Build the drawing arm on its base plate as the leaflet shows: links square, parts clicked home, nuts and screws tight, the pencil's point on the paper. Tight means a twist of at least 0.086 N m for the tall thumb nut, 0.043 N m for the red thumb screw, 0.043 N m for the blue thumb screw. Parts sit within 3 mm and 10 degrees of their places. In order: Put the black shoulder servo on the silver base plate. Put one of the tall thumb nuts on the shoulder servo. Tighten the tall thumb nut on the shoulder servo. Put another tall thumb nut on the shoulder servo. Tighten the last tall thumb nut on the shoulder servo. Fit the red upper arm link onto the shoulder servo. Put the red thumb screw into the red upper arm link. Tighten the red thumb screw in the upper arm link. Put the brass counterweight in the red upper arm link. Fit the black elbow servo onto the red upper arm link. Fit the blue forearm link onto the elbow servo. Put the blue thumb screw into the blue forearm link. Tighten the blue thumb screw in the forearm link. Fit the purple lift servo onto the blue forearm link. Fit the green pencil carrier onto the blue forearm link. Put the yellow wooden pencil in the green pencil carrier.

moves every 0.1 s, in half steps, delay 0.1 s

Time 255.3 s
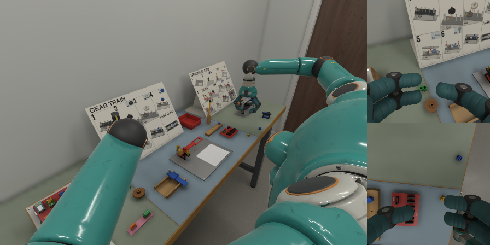C531 R585618475505600496582493444034t500474630i512525630m488525631e653554454 L454587363465564569589500545016t500517630i512484631m488484630e478551248

R573520556500570500500
R573520556500570500500
R573520553501568498500
R573520553501568498500
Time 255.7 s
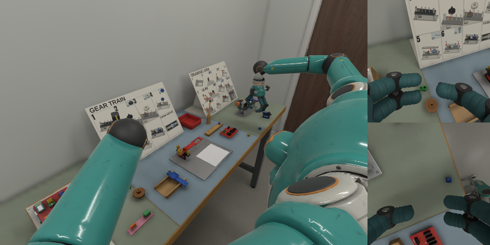C531 R601622487502600493541493409034t500474630i512525630m488525631e661551450 L454587363465564569589500545016t500517630i512484631m488484630e478551248

R575520554502570501500
R575520554502570501500
R572522552500568500500
R567522551500566500500
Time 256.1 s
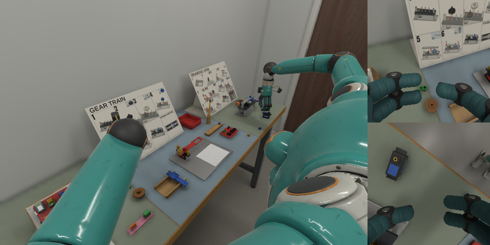C531 R619628501498600493483493402034t500474630i512525630m488525631e665550448 L454586363465564569589500545016t500517630i512484631m488484630e478551248

R555524540501552498500
R540524530501536498500
R521514516500518500500
R507504504500506500500
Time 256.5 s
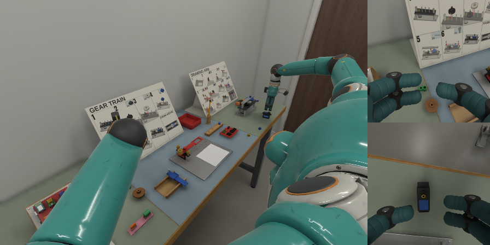C531 R629632508496600494451493413034t500474630i512525630m488525631e665552448 L454587363465564569589500545016t500517630i512484631m488484630e478551248

hold
hold
R493514502501498498500
R489526504
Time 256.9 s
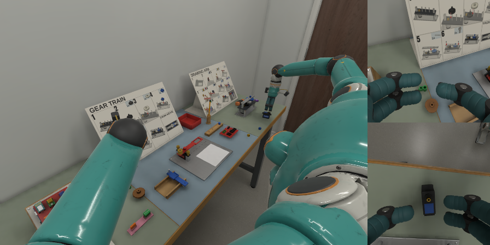C531 R630633509496600494449493414034t500474630i512525630m488525631e665552448 L454586363465564569589500545016t500517630i512484631m488484630e478551248

R492532503500498500500
R496530502
R500520500
hold
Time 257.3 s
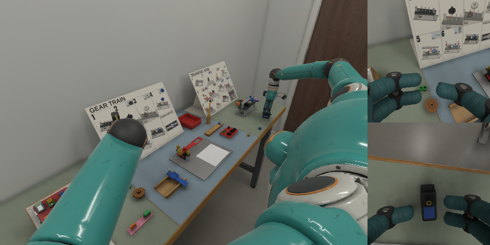C531 R629639509497600494450493414034t500474630i512525630m488525631e663556450 L454587363465564569589500545016t500517630i512484631m488484630e478551248

hold
hold
Rt500506500i500495500m500495500
hold
Ri500495500m500495500
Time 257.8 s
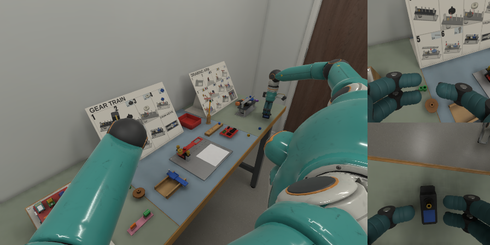C531 R629640509497600494450493414028t500478630i512522630m488522631e663557450 L454587363465564569589500545016t500517630i512484631m488484630e478551248

Rt500503500i500495500m500494500
Ri500495500m500495500
Rt500502500i500495500m500495500
Rt500503500i500495500m500494500
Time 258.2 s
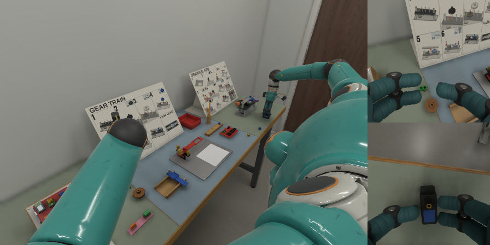C531 R629640509497600494450493414020t500480630i512518630m488517631e663557450 L454587363465564569589500545016t500517630i512484631m488484630e478551248

Rt500503500i500495500m500494500
Rt500499499i500498500m500500499
R500502500t500506496i500496498m500495497
Rt500513492i500491495m500490494
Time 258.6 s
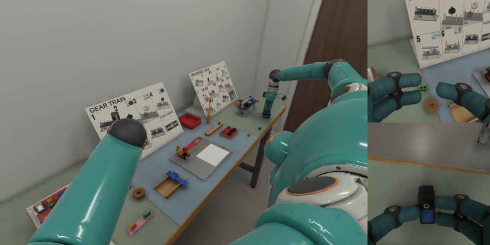C531 R629640509497600494450493414016t500481629i512514631m488514631e663557450 L454587363465564569589500545016t500517630i512484631m488484630e478551248

Rt500518489i500487492m500486492
Rt500515491i500488493m500487493
Rt500517490i500486492m500485492
Ri500485492
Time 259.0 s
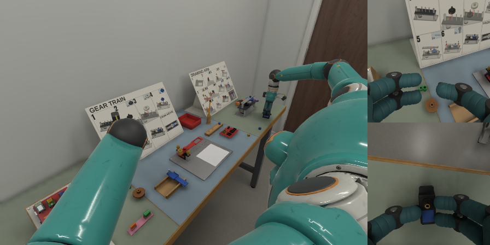C531 R629640509497600494450493414014t500483629i512514630m488514630e663557450 L454587363465564569589500545016t500517630i512484631m488484630e478551248

Rt500518489
Rm500485492
R498486499500496500500
R498458499500492500500
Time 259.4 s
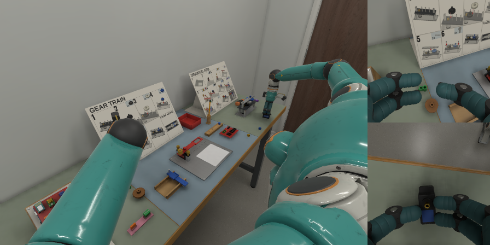C531 R629639509497600494450493414014t500483630i512514630m488514631e663557450 L454587363465564569589500545016t500517630i512484631m488484630e478551248

R484432488500486500500
R457424470500478500500
R432428454500472500500
R417436443500468500500
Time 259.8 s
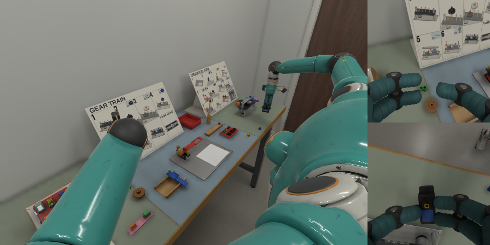C531 R620623503498600494465494407014t500483630i512514630m488514631e665548448 L454586363465564569589500545016t500517630i512484631m488484630e478551248

R411440438500468500500
R408444436500470500500
R408446436500468500500
R408446436498468499500
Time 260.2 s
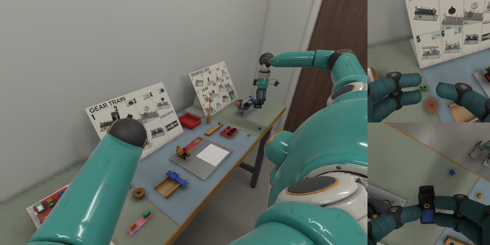C531 R603612491499600495486495401014t500483630i512514630m488514631e663547448 L454587363465564568589500545016t500517630i512484631m488484630e478551248

R408444436497470500500
R406446437499468502500e445510524
R403456434500468500500
R402468430500468500500
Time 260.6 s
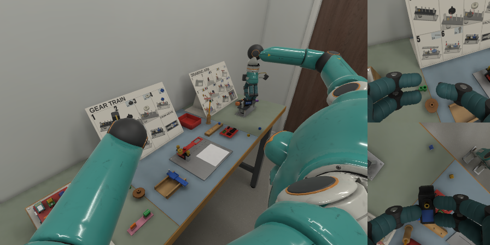C531 R580599475501600495513495401014t500483630i512514630m488514631e650550454 L454586363465564568589500545016t500517630i512484631m488484630e478551248

R400488429500470500500
R399508431499470502500
R399526431499468502500
R403536432500468500500
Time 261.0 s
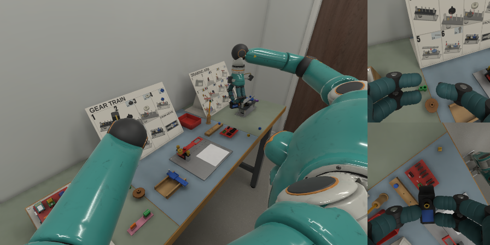C531 R558600460502600495536495407014t500483630i512514630m488514631e630557459 L454587363465564568589500545016t500517630i512484631m488484630e478551248

R405542433500468500500
R405542433502468501500
R405542433502470501500
R405542433500470500500
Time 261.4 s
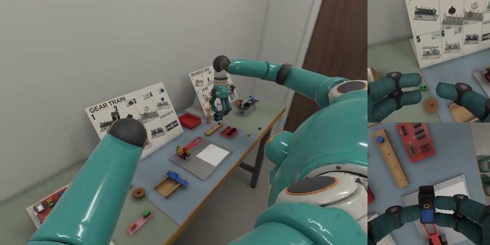C531 R537609445503600497558495418014t500483630i512514630m488514631e608564457 L454586363465564568589500545016t500517630i512484631m488484630e478551248

R409542437499470502500
R418540442500472503500
R436536455502478501500
R455534469502486501500
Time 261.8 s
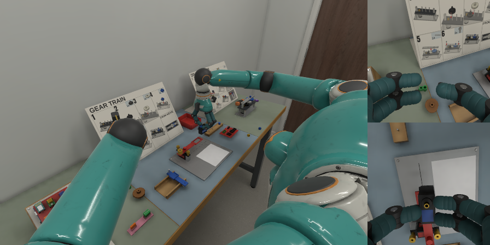C531 R520617434504600497572495431014t500483630i512514630m488513631e593568451 L454587363465564568589500545016t500517630i512484631m488484630e478551248

R475526483500492503500
R491514492
hold
hold
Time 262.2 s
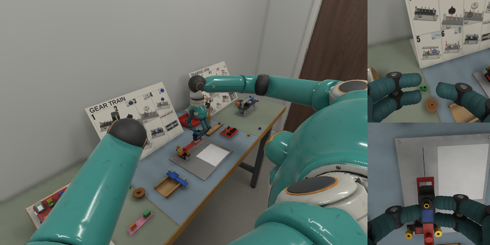C531 R515622430503600497576496435014t500483630i512514630m488513631e586571448 L454586363465564569589500545016t500517630i512484631m488484630e478551248

hold
R500500503
R502504504
R502510504503500500500
R500512503
